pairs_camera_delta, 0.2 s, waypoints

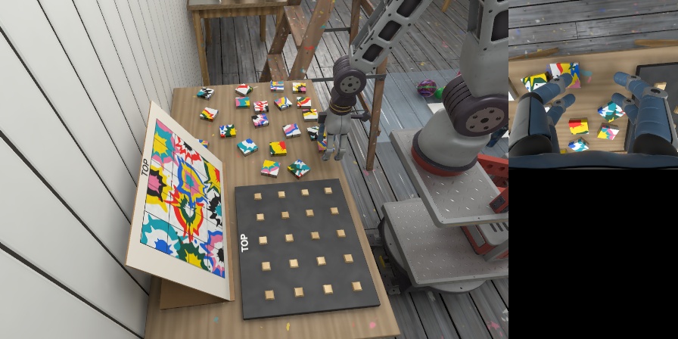R 229 -69 934, 0 63 77, 3 77 -63, 60, tips 19 -38 147, 18 38 147, -18 38 147, -18 -38 147. Camera 746, -1 -63 -78

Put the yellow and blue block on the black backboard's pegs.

position x=+1 y=-8 z=+1 rotation rx=-0.1 ry=+8.0 rz=+9.2 thumb thumb_x=+0 thumb_y=+0 thumb_z=+0 index index_x=+0 index_y=+0 index_z=+0 middle middle_x=+0 middle_y=+0 middle_z=+0 ring ring_x=+0 ring_y=+0 ring_z=+0
